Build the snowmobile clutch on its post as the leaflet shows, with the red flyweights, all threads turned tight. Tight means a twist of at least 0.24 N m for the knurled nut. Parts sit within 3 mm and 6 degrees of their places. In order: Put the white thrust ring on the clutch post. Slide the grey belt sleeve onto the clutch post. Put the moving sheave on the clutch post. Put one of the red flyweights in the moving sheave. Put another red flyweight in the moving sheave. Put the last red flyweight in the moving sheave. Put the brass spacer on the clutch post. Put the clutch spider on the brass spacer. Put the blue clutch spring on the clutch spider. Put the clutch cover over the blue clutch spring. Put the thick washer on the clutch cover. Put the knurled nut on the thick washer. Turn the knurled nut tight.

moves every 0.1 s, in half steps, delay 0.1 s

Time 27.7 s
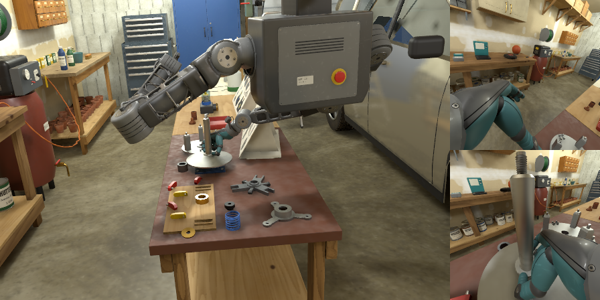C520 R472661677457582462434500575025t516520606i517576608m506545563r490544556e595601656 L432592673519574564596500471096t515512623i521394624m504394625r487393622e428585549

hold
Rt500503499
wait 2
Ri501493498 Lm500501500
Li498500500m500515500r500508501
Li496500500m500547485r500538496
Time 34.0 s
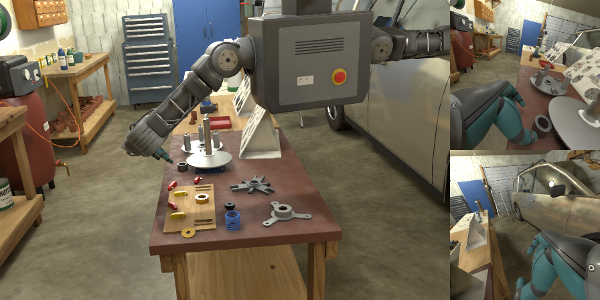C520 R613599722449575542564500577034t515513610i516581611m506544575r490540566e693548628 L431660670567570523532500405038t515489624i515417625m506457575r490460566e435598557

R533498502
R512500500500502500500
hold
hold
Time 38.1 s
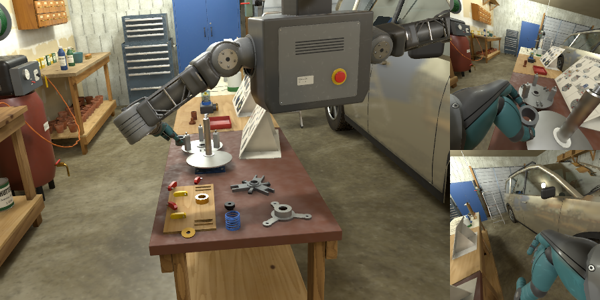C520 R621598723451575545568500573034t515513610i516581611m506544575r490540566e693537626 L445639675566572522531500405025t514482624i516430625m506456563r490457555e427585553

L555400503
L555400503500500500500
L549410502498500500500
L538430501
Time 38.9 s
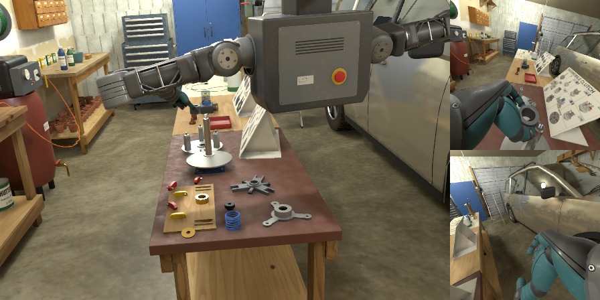C520 R621598723451575545568500573034t515513610i516581611m506544575r490540566e693537626 L462609675565573521531499405025t514482624i516430625m506455563r490457555e418561554

hold
Lt504477495
hold
hold
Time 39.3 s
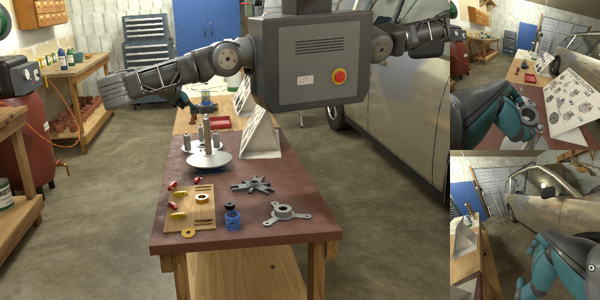C520 R621598723451575545568500573034t515513610i516581611m506544575r490540566e693537626 L462609675566573521531499405025t515482624i516430625m506455563r490457555e418562554

hold
hold
L523500507
L546502514
L553510517
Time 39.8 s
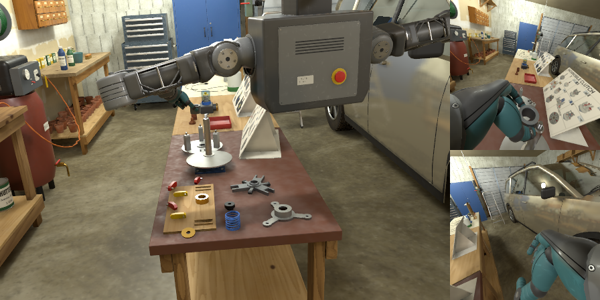C520 R621598723451575545568500573034t515513610i516581611m506544575r490540566e693537626 L463609675566573520531498405025t515482624i516430625m506455563r490457555e418563554

L542520513
L521528507498500500500
L508532503
L500532500
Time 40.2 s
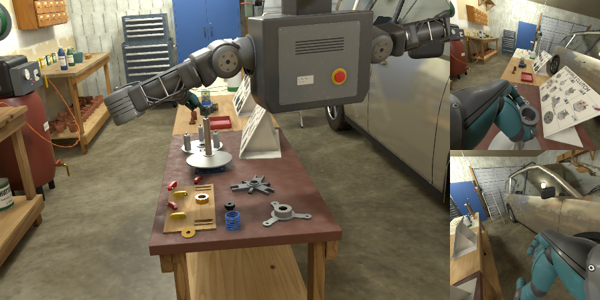C520 R621598723451575545568500573034t515513610i516581611m506544575r490540566e693537626 L472611678566573520531499405025t515482624i516430625m506455563r490457555e421574558

L500528498
L498524500
L498528500
L500540498
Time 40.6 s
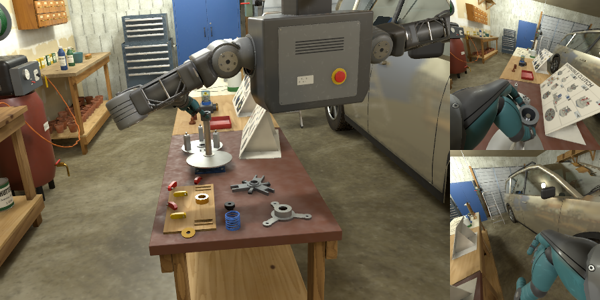C520 R621598723451575545568500573034t515513610i516581611m506544575r490540566e693537626 L472618678566573520531498405025t515482624i516430626m506455563r490457555e422578558

L498554498
L498568498
L500572498
L498572498
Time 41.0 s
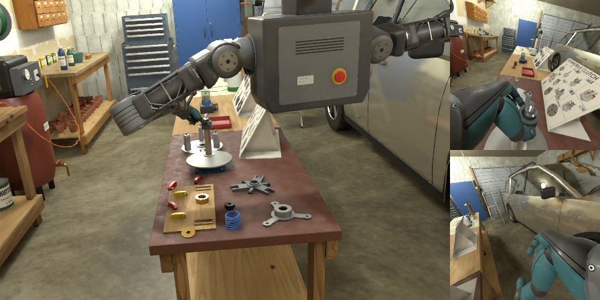C520 R621598723451575545568500573034t515513610i516581611m506544575r490540566e693537626 L472629678566573520531498405025t516482624i516430626m506455563r490457555e425582558

L498574498
L497574496
L497572496
L497564496
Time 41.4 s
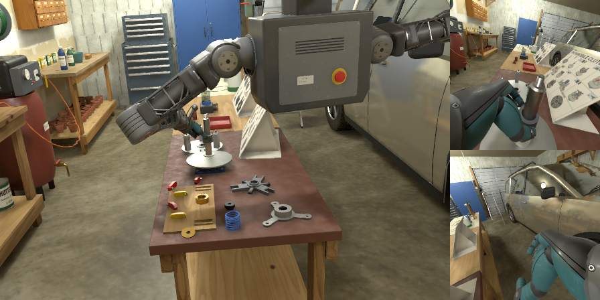C520 R621598723451575545568500573034t515513610i516581611m506544575r490540566e693537626 L472644678566572520531498405024t516482624i516430626m506455563r490457555e429589558

L497554496
L497538496
L496524499
L496512499
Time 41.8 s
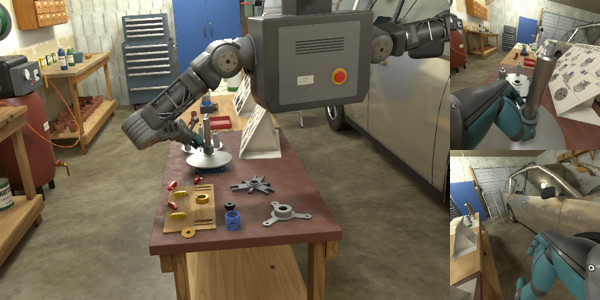C520 R621598723451575545568500573034t515513610i516581611m506544575r490540566e693537626 L473655678566572520531498405024t516481624i516429626m506455563r490457555e432594559

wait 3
L497500496
hold
hold
Lt501489498i501511497
L498500498t501500500i500501500
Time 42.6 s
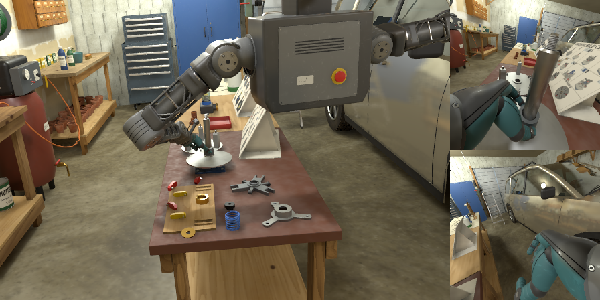C520 R621598723451575545568500573034t515513610i516581611m506544575r490540566e693537626 L473656678566572520531499405024t516482624i516429626m506455563r490457555e432594560

Lt500502500i500498500
L498498498t500504500i500496500
Lt499507500i500491500m500501503r500501503
Lt499505500m500501506r500501505
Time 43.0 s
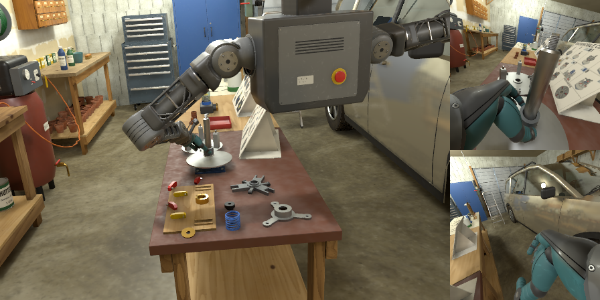C520 R621598723451575545568500573034t515513610i516581611m506544575r490540566e693537626 L472656678566573520531498405029t517484624i516426626m506455563r490457555e432594560

Lt499501500i499496500m500500506r500501505
L500494500m500500506r500501505
L500476500m500500505r500501505
L500454502m500500504r500502504
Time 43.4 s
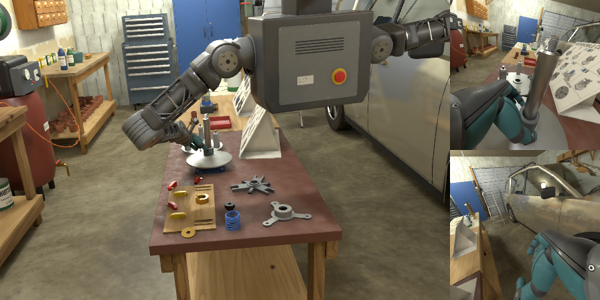C520 R621598723451575545568500573034t515513610i516581611m506544575r490540566e693537626 L472656678566573520531498405035t516488624i515419626m506456570r490458561e432594559

L500442502
L500440500
L500440500r500500501
L502440500
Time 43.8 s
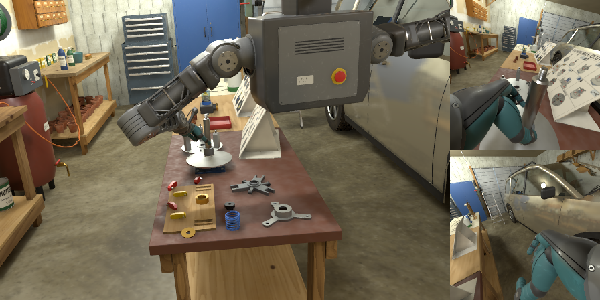C520 R621598723451575545568500573034t515513610i516581611m506544575r490540566e693537626 L472644678566573520531498405035t516487624i515419626m506456574r490460565e429590558

L502438500
L500438500
L500440500
L502440502
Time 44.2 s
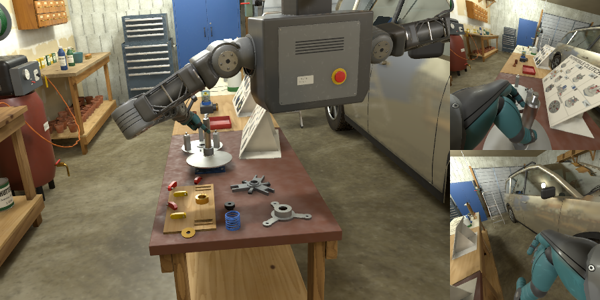C520 R621598723451575545568500573034t515513610i516581611m506544575r490540566e693537626 L472631678565573520531498405035t516487624i515419626m506456574r490460566e426584557

L502440502
L500438502
L500438500
L500440500
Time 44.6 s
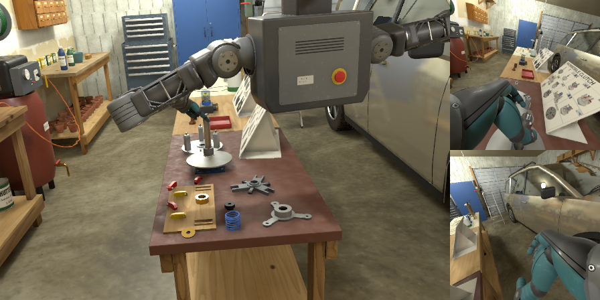C520 R621598723451575545568500573034t515513610i516581611m506544575r490540566e693537626 L472619678565573520531498405035t516487624i515419626m506456574r490460566e423579557

L500446500
L502452500
L500470500
hold
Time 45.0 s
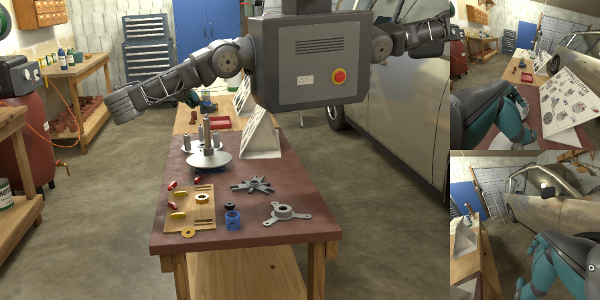C520 R621598723451575545568500573034t515513610i516581611m506544575r490540566e693537626 L472608678565573520531498405035t516487624i515419626m506456574r490460566e421573558

hold
hold
hold
Re502510498 Le498498500
R500498500e501512496 Le496502501
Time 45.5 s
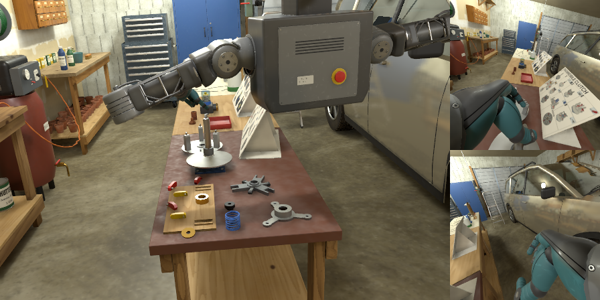C520 R621598723451575545568500573034t515513610i516581611m506544575r490540566e693537626 L472608678566573520531498405035t516487624i515419626m506456574r490460566e420573558

Re499510496 L500498500e496508501
Re499508496 Le496512501
Re499510496 Le496514501
Re499512494 Le494516501
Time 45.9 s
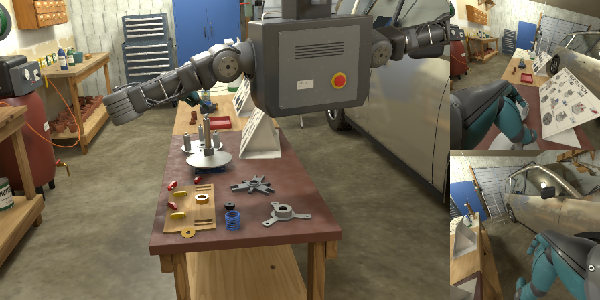C520 R621598723451575545568500573034t515513610i516581611m506544575r490540566e694539625 L472607678566573520531498405035t516487624i515419626m506456574r490460566e420574558

Re499516494 L500498500e494520503
Re499518492 Le494524503
Re499520492 Le494526503
Re499522492 L502500500500500498500e494528503
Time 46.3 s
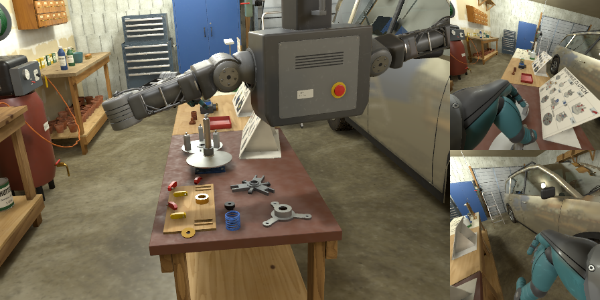C520 R621598723451575545568500573034t515513610i516581611m506544575r490540566e693542623 L472607678565573520531498405035t516487624i515419626m506456574r490460566e419578558

Re499524492 Le497530504
Re499524492 Le497530504
Re499524492 Le497530504
R500498502e499524492 Le497530504
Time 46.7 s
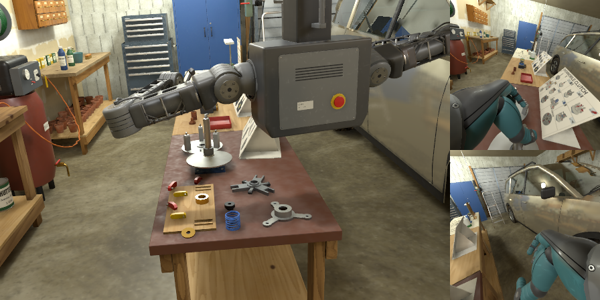C520 R621598723451575545568500573034t515513610i516581611m506544575r490540566e693547621 L472607678566572520531498405035t516487624i515419626m506456574r490460566e418584559

Re499526494 Le497532506
Re499528494 Le497534506
Re499528494 Le497536508
Re499530494 Le497538508
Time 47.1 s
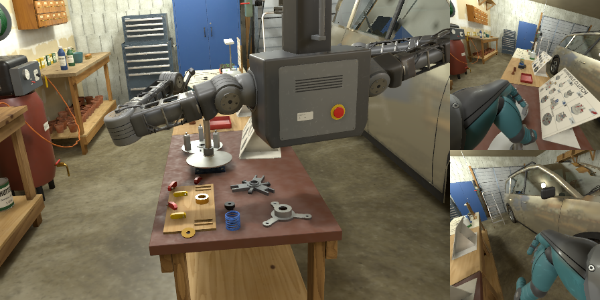C520 R621598723451575545568500573034t515513610i516581611m506544575r490540566e693552620 L472607678566572520531498405035t516487624i515419626m506456574r490460566e417590560

R500500500e499532494 Le497538510
Re499534496 Le497540510
Re499530496 Le499538510
Re498524498 Le499530508
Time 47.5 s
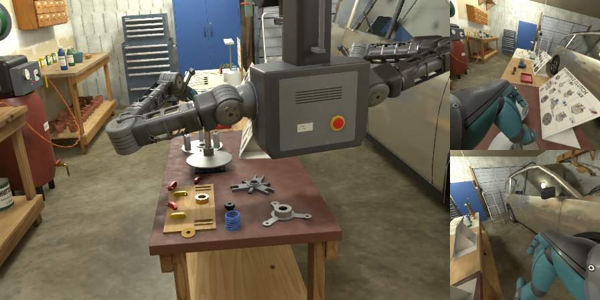C520 R621598723451575545568500573034t515513610i516581611m506544575r490540566e693559619 L472607678566573520531498405035t516487624i515419626m506456574r490460566e417598562

Re498518498 L500502500e499520506
R498502500 Le499512504
hold
R500502500
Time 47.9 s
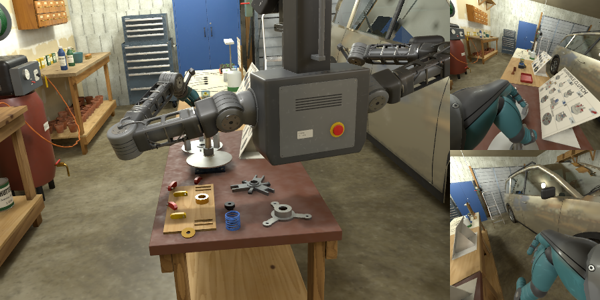C520 R621598723451575545568500573034t515513610i516581611m506544575r490540566e693563618 L472607678566573520531498405035t516487624i515419626m506456574r490460566e417603564

hold
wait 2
Rt500498502i499502503
Rt502493509i499509510
Rt503485513i499518512
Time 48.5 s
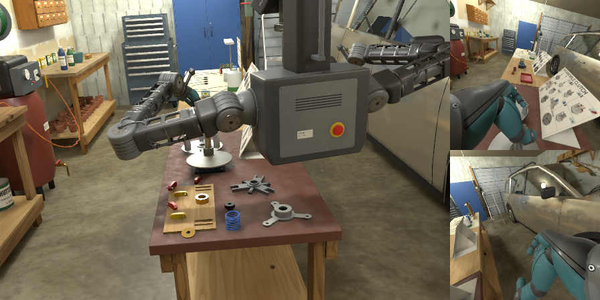C520 R621598723451575545568500573035t515513611i515581612m506544575r490540566e693563618 L472608678566573520531498405035t516487624i515419626m506456574r490460566e417603564

Rt500480510i501519508
Rt499483504i501510503
Rt499492500i501505499
Rt499496499
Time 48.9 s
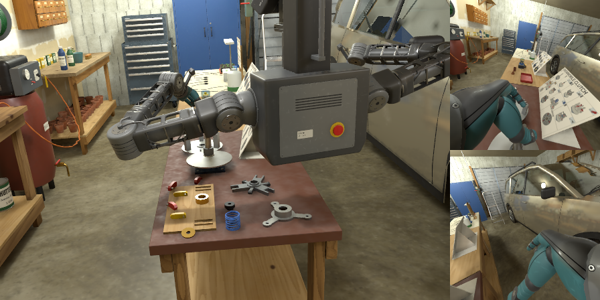C520 R621598723451575545568500573067t516491624i515603624m506544575r490540566e693563618 L472608678566573520531498405035t516487624i515419626m506456574r490460566e417603564

hold
Ri500501500
hold
R500500502500502502500
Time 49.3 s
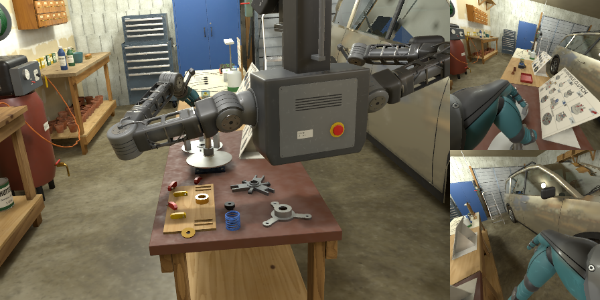C520 R621598723451575545568500573072t515488623i515606623m506544575r490540566e693563618 L472608678566573520531498405035t516487624i515419626m506456574r490460566e417603564

R501502504
R503504506501502504500e505522505
R503506510499504508500e505530509
R502508514499506510500e506542515
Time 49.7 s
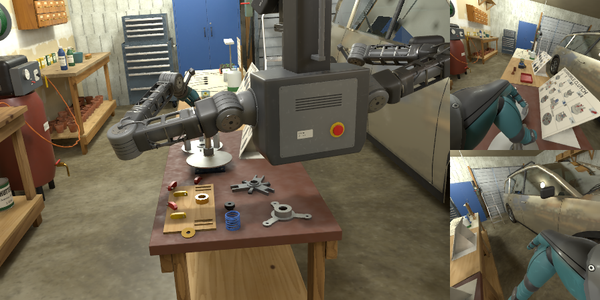C520 R621599723451574546569501572072t515487623i515606624m506544575r490540566e693565619 L472608678566573520531498405035t516487624i515419626m506456574r490460566e417603564

R500512518498506512500e506546517
R497516521498506514500e505556522
R491520521498504514500e501560526
R483522524496504517500e495564535
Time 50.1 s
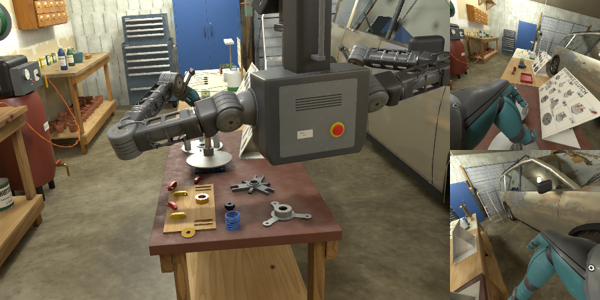C520 R621601727446570547571508570072t515487623i515606624m506544575r490540566e694574623 L472608678566573520531498405035t516487624i515419626m506456574r490460566e417603564

R473522526494504517500
R463526527494504517500e481572551
R449526527494500517500e471570556
R435526529494498515500e462566564
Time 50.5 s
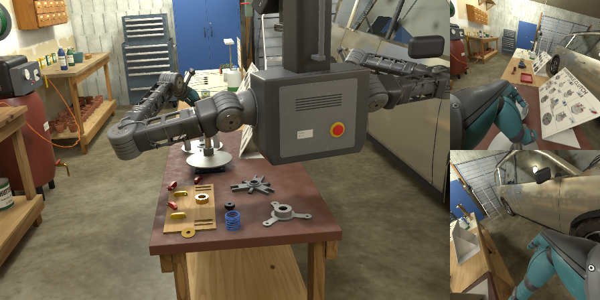C520 R616605732439565546571519567072t515487623i515606624m506544575r490540566e692588631 L472608678566573520531498405035t516487624i515419626m506456574r490460566e417603564

R419524527494496513500e455560569
R404518525494494513500e443554574
R392512519493492511500e435548575
R379508512495490507500e424542579
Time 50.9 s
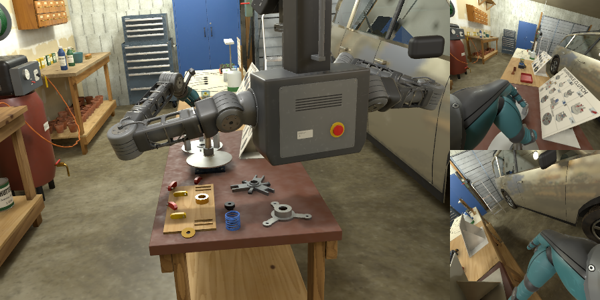C520 R600610737432560541567530568072t515487623i515606624m506544575r490540566e683601645 L472608678566573520531498405035t516487624i515419626m506456574r490460566e417603564

R368500506497488504500e416532578
R361494499498486500500e407520577
R357486489500486498500e401504574
R354480479501484496500e398496568
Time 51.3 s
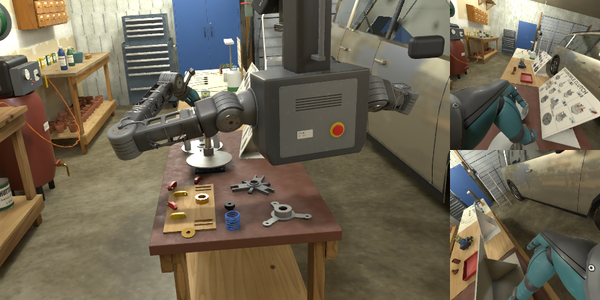C520 R577610739427559534561534572072t515487623i515606624m506544575r490540566e666608661 L472608678566573520531498405035t516487624i515419626m506456574r490460566e417603564

R357474471503484494500e397488560
R360472464507484491500e398480552
R367468455509484489500e399472544
R374468450511486488500e402468535
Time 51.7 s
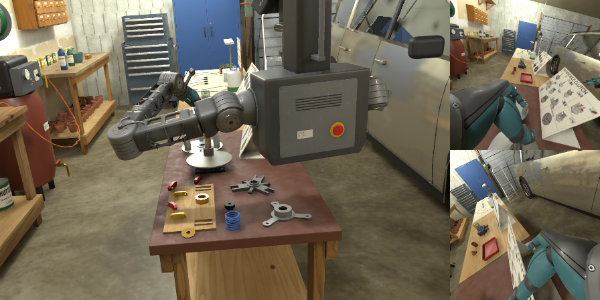C520 R543605733426562526553529579072t515487623i515606624m506544575r490540566e645605674 L472608678566573520531498405035t516487624i515419626m506456574r490460566e417603564

R386468449510488487500e409460528
R396472447512488486500e410462520
R408472448515488488500e417462513
R418476448515490488500e428464508
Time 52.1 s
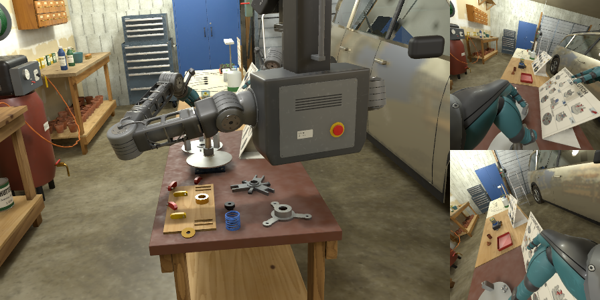C520 R520599723430567525548518586072t515487623i515606624m506544575r490540566e625598680 L472608678566573520531498405035t516487624i515419626m506456574r490460566e417603564

R431478453513492490500e438464504
R442480457511494490500e448466501
R453484464511496492500e453476498
R464488471509496495500e461478497
